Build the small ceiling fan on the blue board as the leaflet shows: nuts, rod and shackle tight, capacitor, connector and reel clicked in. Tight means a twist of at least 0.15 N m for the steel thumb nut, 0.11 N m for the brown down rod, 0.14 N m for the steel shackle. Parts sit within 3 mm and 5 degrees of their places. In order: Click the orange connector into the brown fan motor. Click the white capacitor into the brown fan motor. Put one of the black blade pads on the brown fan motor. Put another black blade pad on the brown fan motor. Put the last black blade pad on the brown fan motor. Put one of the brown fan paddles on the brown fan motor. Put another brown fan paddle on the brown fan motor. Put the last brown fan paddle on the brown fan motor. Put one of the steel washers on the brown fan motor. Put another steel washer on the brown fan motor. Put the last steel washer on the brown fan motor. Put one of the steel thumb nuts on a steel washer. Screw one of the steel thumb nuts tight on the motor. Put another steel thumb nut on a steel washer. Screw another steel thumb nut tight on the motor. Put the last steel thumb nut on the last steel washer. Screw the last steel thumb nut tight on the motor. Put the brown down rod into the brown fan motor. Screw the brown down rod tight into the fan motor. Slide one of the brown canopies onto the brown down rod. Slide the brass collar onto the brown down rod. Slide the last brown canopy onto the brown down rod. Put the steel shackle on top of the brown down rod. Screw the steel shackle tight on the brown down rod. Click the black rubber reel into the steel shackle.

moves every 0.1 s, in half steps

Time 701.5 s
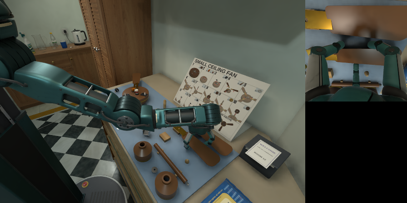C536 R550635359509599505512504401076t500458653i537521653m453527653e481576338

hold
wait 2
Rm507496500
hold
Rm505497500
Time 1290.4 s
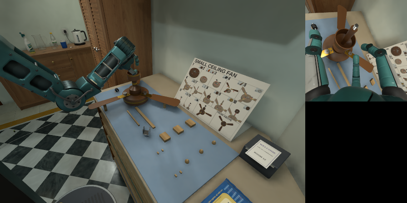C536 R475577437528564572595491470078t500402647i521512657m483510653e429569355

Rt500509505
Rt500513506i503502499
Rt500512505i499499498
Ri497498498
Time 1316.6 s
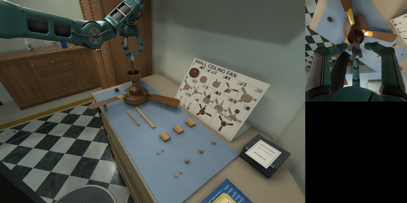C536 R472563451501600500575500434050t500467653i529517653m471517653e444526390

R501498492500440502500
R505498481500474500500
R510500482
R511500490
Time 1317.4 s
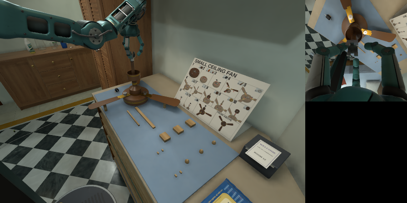C536 R473562449500600500572500430050t500467653i529517653m471517653e446527389

R502500502500560500500
R504500501500558500500
R506502499500558500500
R506502497500558500500t500500499
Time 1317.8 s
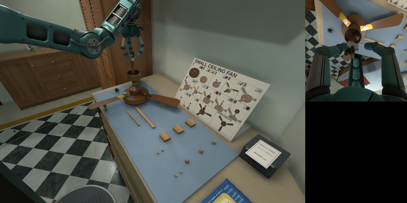C536 R474562449499600500530500405050t500467653i529517653m471517653e443534387

R503502493500558498500
R503500492500560498500
R501500490500560500500
R498500488500558500500
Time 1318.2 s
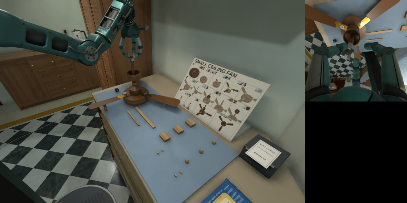C536 R474562447500600500487500401050t500466652i529517653m471517653e439540386

R499500490500542500500
Rt500501500
R497500507500498498500
R491500520500488498500
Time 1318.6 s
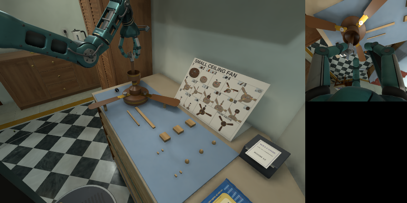C536 R474562447500600500475500403050t500466652i529517653m471517653e437542386

R488500526500466500500
R489500524500438500500
R494500515500420500500
R499500506500414500500
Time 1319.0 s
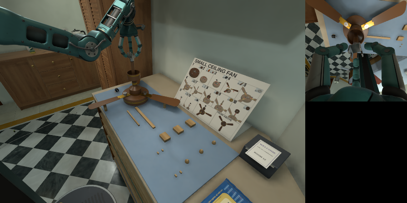C536 R471563451501600500514500401050t500467652i529517653m471517653e439537388

R502500500500414502500
R502498498500416502500
R500498500500416500500
R500500502500418500500
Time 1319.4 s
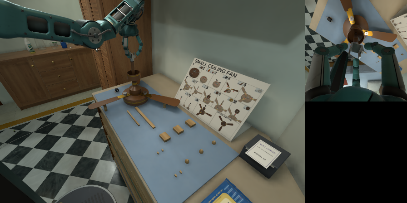C536 R472563451500600500570499429050t500467652i529517653m471517653e444526390

R498500502500440502500
R498498500502474502500
hold
R502500498
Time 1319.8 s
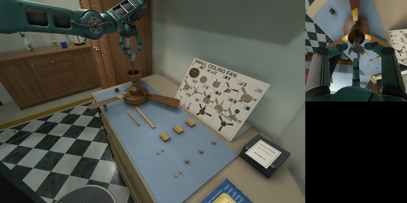C536 R471562451500600501587501450050t500467652i529517653m471517653e446519392

hold
hold
R490500503
R480500503
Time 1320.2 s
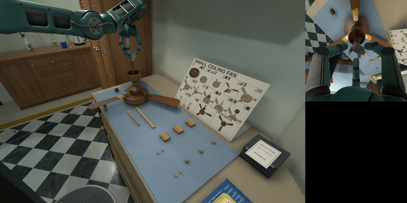C536 R470562452500600501586501450050t500467652i529517653m471517653e446519392

R482500499
R491500493500504498500
R497500494500524500500
R501500496498546500500
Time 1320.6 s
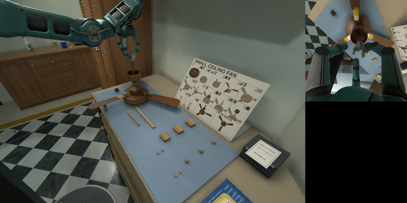C536 R468562451500600501580500440050t500467652i529517653m471517653e444525391

R504500497498556500500
R502502498500560500500
R499500496502560500500i501500499
R497500494500560500500
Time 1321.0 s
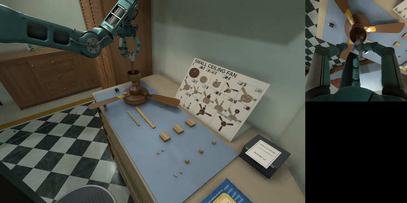C536 R468562451500600500547500412050t500467652i528516652m471517653e441534389

R495500497500558500500
R492500499500558500500
R490500501500558500500
R489500506500558500500
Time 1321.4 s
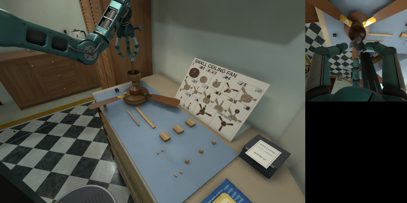C536 R467563450500600500505500400051t500467652i531518652m471517653e437540388

R489500508500558500500
R489500508500554500500i498499500
R493500507500534498500i497498500
R499500504
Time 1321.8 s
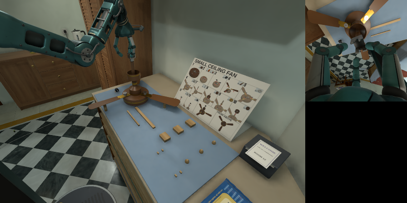C536 R466563452500600501474501403052t500467652i531518653m471517653e432543389

R510500501498496500500
R524500499498484500500i496497499
R528500498500458500500
R526500496500430500500i499500500
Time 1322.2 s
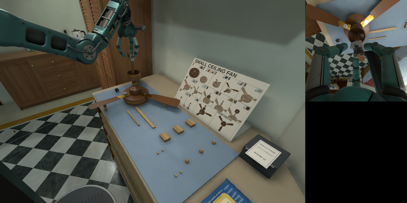C536 R470563452500600500496500400049t500467652i527516652m471517653e436540388

R516498496500418500500i501501500
R506498497502416500500
R500500500502414502500
R500500502500414502500
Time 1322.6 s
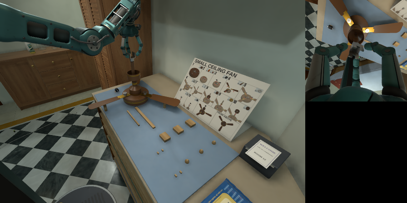C536 R471563451500600500556500417050t500467652i529516652m471517653e442532389

R500500502500416500500
R500498502500422500500
R509498509500450500500
R514498516500482500500
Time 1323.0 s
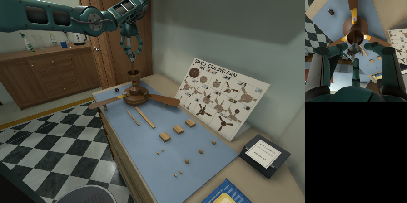C536 R472563452500600500586500449050t500467652i529517652m471517653e446516393

R508500513
R499500510500504500500
R497502507500520500500
R498500500500536500500
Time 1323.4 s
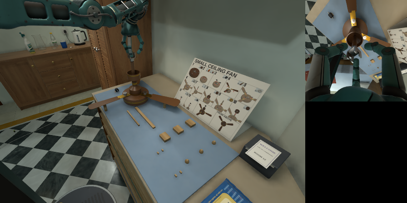C536 R473563454500600500581500442050t500467652i529517652m471517653e447511394

R495502497500548500500
R496502499500556500500
R494502501500558500500
R496500503500558500500
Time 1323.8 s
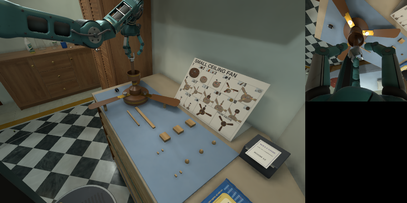C536 R473563454500600500556500417050t500467652i529517652m471517653e444526391

R499500504500558500500
R501500506500560500500
R503502506500560500500
R505500507500560498500
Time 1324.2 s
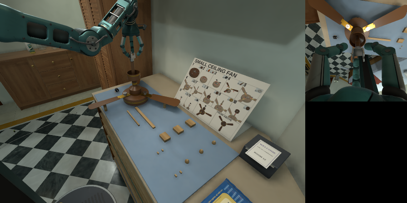C536 R473563455499600500511500401050t500467652i529517652m471517653e440533390

R507500507500558498500
R509500507500558498500
R509500505500546500500m501499499
R505500503500524500500
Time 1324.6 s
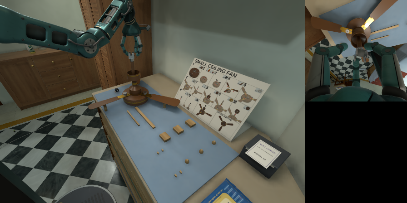C536 R475563456499600500475500403051t500467652i529517652m470517653e437535391

R499500494500502498500m502499499
R492500483500492498500
R487500478500472500500m502499500
R485502478500442500500
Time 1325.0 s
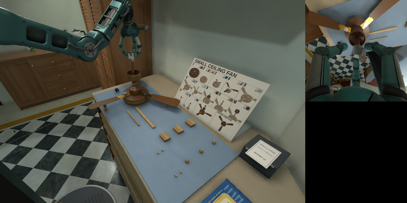C536 R473563453500600500489500401049t500467652i529517652m472516652e437538389

R490500483500422500500m500500501
R495500493500416500500
R500500500500416500500
R500500500498414502500
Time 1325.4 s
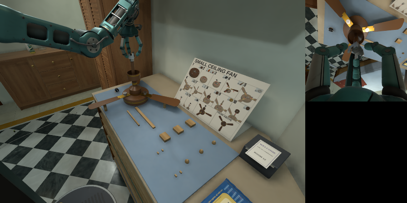C536 R471563451501600500542500409050t500467652i529517652m471517653e441534389

R502498500500414502500
R502498500500416500500
R500500500500436500500
R498498500500468502500
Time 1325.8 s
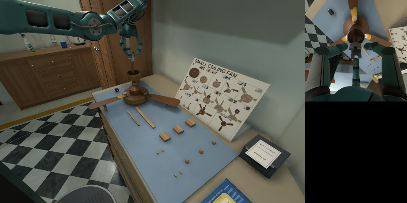C536 R472563451500600500584500446050t500467652i529517652m471517653e446520392

hold
R500500500500500500500
hold
hold
R502500488
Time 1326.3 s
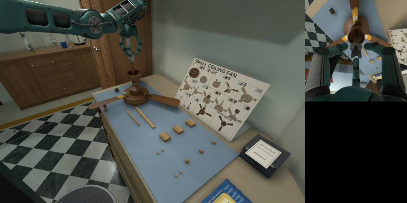C536 R471563451500600500586500450050t500467652i529517652m471517653e446518392

R507500477
R510502482
R511500494500504500500
R506500501500524500500
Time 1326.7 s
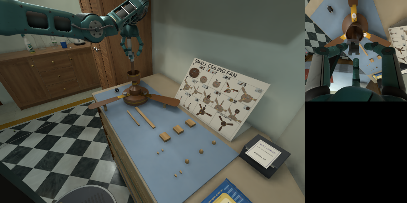C536 R473563448500600500585500447050t500467652i529517652m471517653e447521390

R501500504500546500500
R499500504500556500500
R501500504500558500500
R502500502500558500500t500499501
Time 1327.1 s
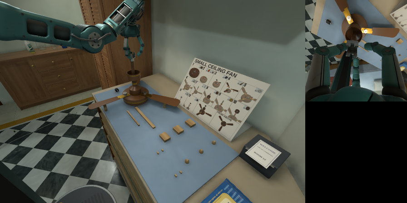C536 R473563449500600500561500421049t500467652i529517652m471517653e445530388

R504500501500560500500
R506502499500560498500
R505502495500558498500
R503502493500558500500
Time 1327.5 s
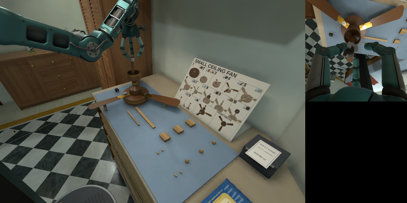C536 R474563448500600500516500401050t500466653i529517652m471517653e441537386

R503500492500558500500
R500500488500560500500
R498502488500556500500
R499500492500534500500t500501499
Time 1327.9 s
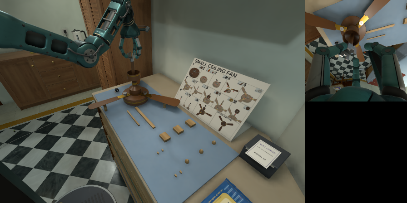C536 R474563446500600501479501402050t500465653i529517652m471517653e437542385

R500500498
R495500511498496498500t500502499
R489500522498484498500
R488500526500456500500
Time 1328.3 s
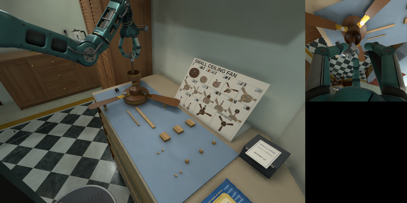C536 R472563449500600500483500402050t500467652i529517652m471517653e436541387

R491500521500430500500
R495500511500418500500
R498498502500416502500
R502498500502414502500
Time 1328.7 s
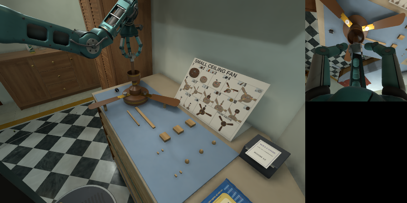C536 R471563451500600499542499409049t500467652i529517652m471517653e441535388

R502498500502414502500
R500500500500416500500
R496500503500422500500
R486500504500450500500
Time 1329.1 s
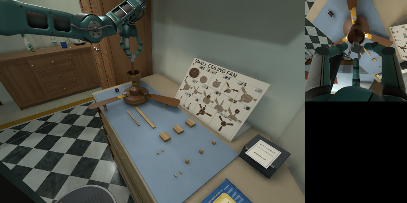C536 R471563451500600500585500447049t500467652i529517652m471517653e445522392

R478498505
R482500501
R491500493500504500500
R499500492500524502500
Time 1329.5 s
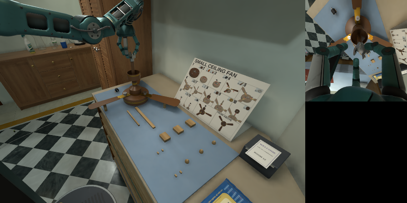C536 R468563451501600500586500449049t500467652i529517652m471517653e444523392

R506500497500546502500
R506502497500558500500
R501500496500560500500
R499500496500560500500i501501501
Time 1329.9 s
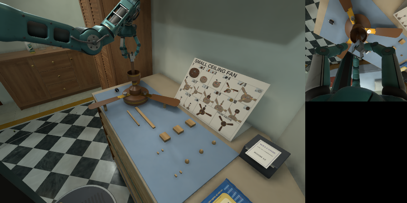C536 R468563451500600500557500418049t500467652i528516652m471517653e442532389

R497500496500560500500
R495500497500560500500
R493500497500558500500
R492500501500558500500
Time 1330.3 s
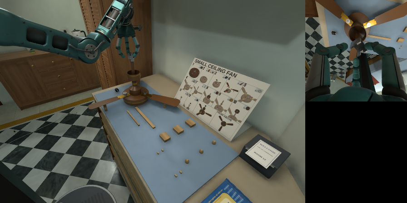C536 R468563450500600500516500401050t500467652i530517653m471517653e438539388

R490500503500558500500
R489500506500558498500
R489500508500554498500
R491500505500534500500i498499499
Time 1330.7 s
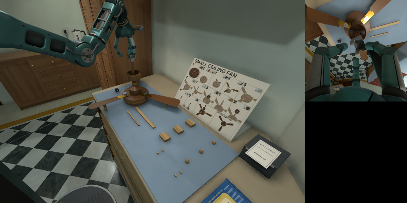C536 R466563451500600501479501402051t500467652i531518653m471517653e433543388

R496500503
R512500500498496500500i497498499
R526500498498484500500
R528500496500458500500
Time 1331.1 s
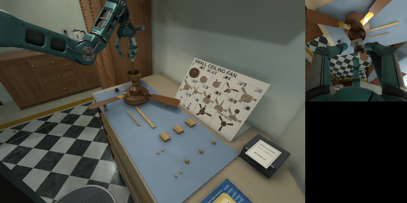C536 R469563452500600500483500402049t500467652i528516652m471517653e434541389

R524500497500430500500i499500500
R516498498500416500500i501500500
R506498499502416500500
R500500500502416500500
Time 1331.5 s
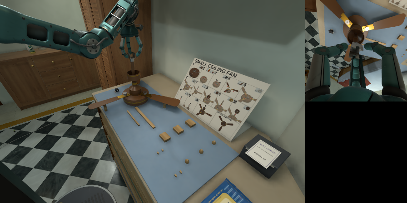C536 R472563451500600500542500409050t500467652i529517652m471517653e441535388

R500500500500416500500
R500498502500416500500
R500498502500420502500
R500498500500450502500
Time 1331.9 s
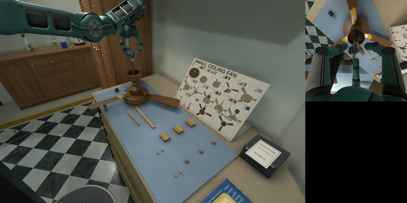C536 R471563451500600500585500447050t500467652i529517652m471517653e445521392

R500500498500482500500
hold
hold
hold
hold
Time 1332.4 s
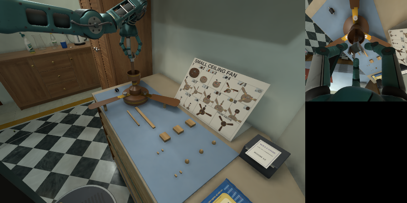C536 R471563451500600500587500450050t500467652i529517652m471517653e446519392

R512500510
R519500518
R510498517
R499498510502502500500
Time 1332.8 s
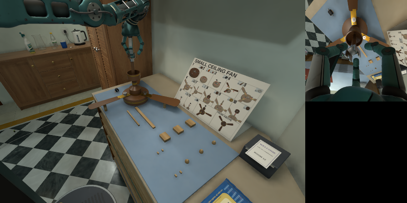C536 R474563453500600500587500450050t500467652i529517652m471517653e447508394

R497500505502516500500
R498500500500532500500
R497500496500542500500
R496500499500550500500
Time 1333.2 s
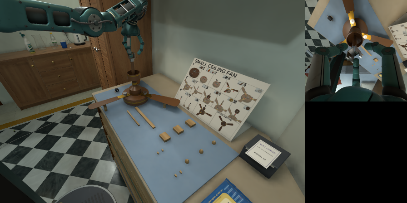C536 R473563454500600500575500434050t500467652i529517652m471517653e446519392

R494502499500556500500m500500499
R494500503500558500500
R497500505500558500500
R499500506500558500500
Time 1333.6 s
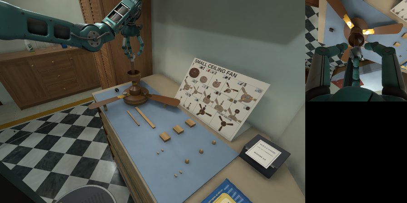C536 R473563454500600500542500409050t500467652i529517652m472516652e442530390

R501500506500560500500
R503500506500560500500m499501500
R505500507500560500500
R509500507500558498500
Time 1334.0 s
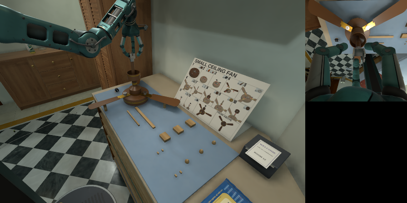C536 R474563455499600500499500400050t500467652i529517652m470517652e439535390

R509500507500554498500
R507500505500532498500
R502500500m501499500
R496500488500496500500m502499500
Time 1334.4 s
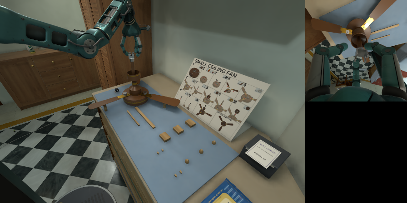C536 R474563456500600500474500403051t500467652i529517652m469518652e437536391

R489500477500482500500m503498500
R484502476500454500500m502499500
R485500480500428500500
R492500489498416500500
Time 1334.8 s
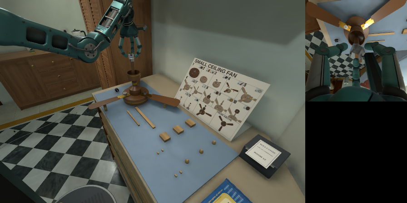C536 R472563452500600501505500400049t500467652i529517652m472516652e438538388

R499500496498414500500m499500500
R502500502500416502500
R502500502500416502500
R500498500500414500500
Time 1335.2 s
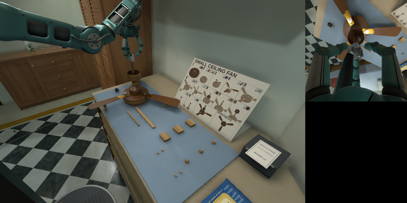C536 R472563451500600500563500422050t500467652i529517652m471517652e444529390

R499498496500422500500
R502498488500454502500
R507498481
R510500484500498500500
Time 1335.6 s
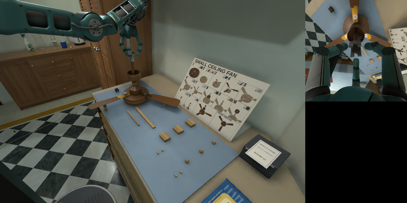C536 R472563449500600500587500450050t500467652i529517652m471517652e446521391

R511500494500506500500
R506500501500528500500
R501500504500548500500
R499502504500558500500
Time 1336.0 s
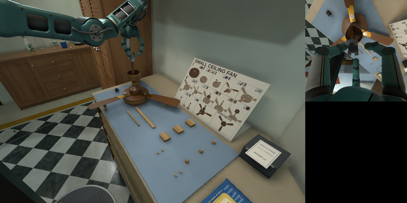C536 R473563448500600500576500435050t500467652i529517652m471517652e446525389

R501502504500558500500
R502502502500558500500t500499501
R504500499500560500500
R506500499500560498500t500498501
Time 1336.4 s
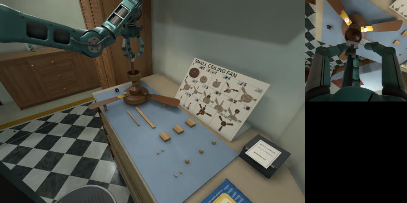C536 R474563448499600500541500409049t500468652i529517652m471517652e443534387

R506502497500558498500
R503502495500558500500t500497500
R503502493500560500500
R503502492500560498500
